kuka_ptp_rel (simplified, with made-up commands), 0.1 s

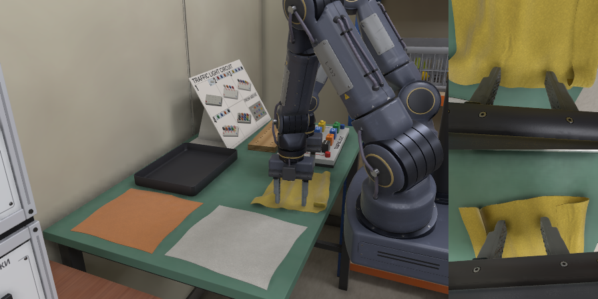R joints -17 36 -8 127 -36 26 125, 347 -145 21, 0 0 -100, -99 -16 0, 45. L joints -35 43 -7 124 -30 26 -23, 323 44 20, 0 0 -100, -99 -16 0, 59. Torso joints 495. Base. Camera 35 970 550, 43 -83 -37, -89 -45 -4

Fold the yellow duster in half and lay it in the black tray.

R: PTP_REL {A1 -0.18, A2 -0.12, A3 -0.19, A4 0.38, A5 -0.12, A6 -0.25, A7 0.17}
R: GRIP(29.8)
L: PTP_REL {A1 -0.42, A2 -0.03, A3 -0.07, A4 0.35, A5 0.02, A6 -0.23, A7 0.38}
L: GRIP(29.6)
